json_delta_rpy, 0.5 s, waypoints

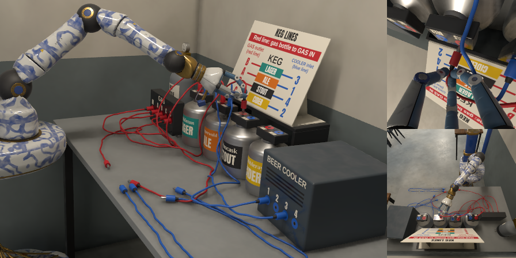R 742 -329 1037, 81 -44 -38, 51 86 9, 3, tips 0 -14 148, 5 3 147, -6 5 147. Base. Camera -202 -1684 1478, 46 82 -33, 88 -47 6

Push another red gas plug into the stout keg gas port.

{"arm": {"position": {"x": -0.3, "y": 0.0, "z": -9.2}, "rotation": {"roll": 0.3, "pitch": -0.6, "yaw": -0.5}, "grip": 0.00, "thumb": {"thumb_x": 0.0, "thumb_y": 7.0, "thumb_z": -3.1}, "index": {"index_x": -6.2, "index_y": -4.1, "index_z": -3.1}, "middle": {"middle_x": 5.2, "middle_y": -4.1, "middle_z": -3.1}}, "base": {"forward": 0.2, "left": 0.1, "turn_left": 0.0}}
